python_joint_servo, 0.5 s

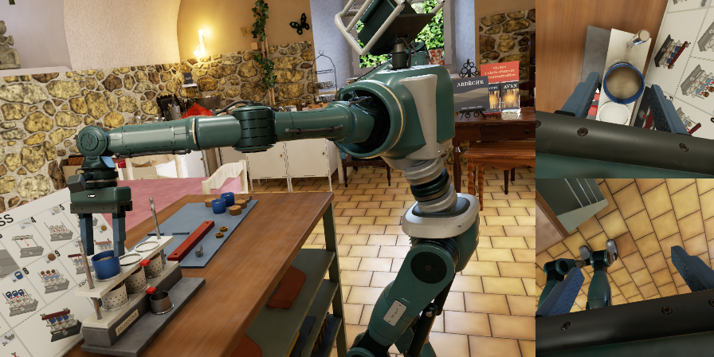R joints -28 116 18 125 102 -67 43, 349 -329 982, 0 0 -100, 0 -100 0, 110. L joints 119 73 -123 46 -94 88 -105, 384 737 1040, -6 23 -97, 96 26 0, 63. Torso joints 413. Base. Camera -362 1189 1341, 57 -78 -25, -82 -56 -13
right.servo_j([-0.493, 2.020, 0.314, 2.187, 1.783, -1.172, 0.752])
right.gripper.move(0.110)
left.servo_j([2.070, 1.281, -2.142, 0.796, -1.647, 1.538, -1.826])
left.gripper.move(0.063)
torso.move(0.413)
base.move(0.000, 0.000, 0.000)

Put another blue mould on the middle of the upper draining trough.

left.servo_j([2.149, 1.320, -2.080, 1.175, -1.679, 1.692, -1.461])
